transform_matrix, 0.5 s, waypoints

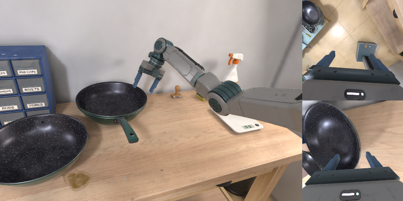R 705 -614 136, 28 28 -92, -62 -68 -40, 84. L 450 378 355, 0 0 -100, 0 -100 0, 110. Camera 343 140 555, 33 -80 -50, -90 -43 8
right matrix: 0.736 -0.617 0.277 0.705 -0.676 -0.680 0.283 -0.614 0.014 -0.396 -0.918 0.136; gripper: 0.084
left matrix: 1.000 0.000 0.002 0.450 0.000 -1.000 -0.001 0.378 0.002 0.001 -1.000 0.355; gripper: 0.110

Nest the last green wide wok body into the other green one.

right matrix: 0.755 -0.599 0.268 0.724 -0.656 -0.697 0.290 -0.508 0.013 -0.394 -0.919 0.168; gripper: 0.079
left matrix: 1.000 0.001 0.003 0.450 0.001 -1.000 -0.002 0.379 0.003 0.002 -1.000 0.355
